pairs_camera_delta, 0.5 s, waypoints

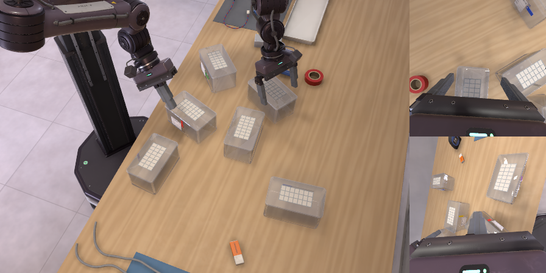R -94 -90 1127, 45 82 35, -85 27 44, 0. L 227 -136 1217, 23 77 59, -82 48 -30, 110. Camera 1032, -4 -58 -81

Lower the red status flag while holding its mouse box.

R: position x=-32 y=+12 z=+33 rotation rx=+28.7 ry=+17.0 rz=-4.1 grip=+1 | L: position x=-173 y=+23 z=-42 rotation rx=+1.0 ry=-5.5 rz=-5.7
